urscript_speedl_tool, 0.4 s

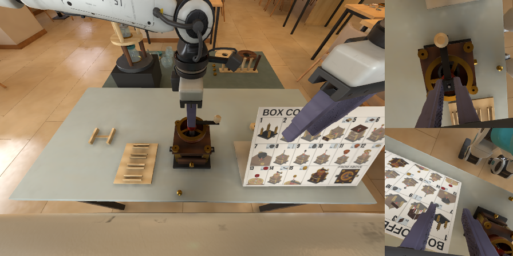R 228 233 159, 0 100 0, -97 0 -26, 48. L -2 331 269, 0 100 0, -1 0 -100, 19. Base. Head 0 54. Camera 536, 0 81 58, 100 0 0

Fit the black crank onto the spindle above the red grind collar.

speedl(in_tool([0.000, 0.000, 0.000, 0.00, 0.00, 0.00]), a=5) # right
rq_move(159) # right
speedl(in_tool([0.001, 0.000, 0.004, 0.02, -0.10, 0.00]), a=5) # left
rq_move(255) # left
set_base([0.000, 0.000, 0.000])
set_head([0.00, 0.00])
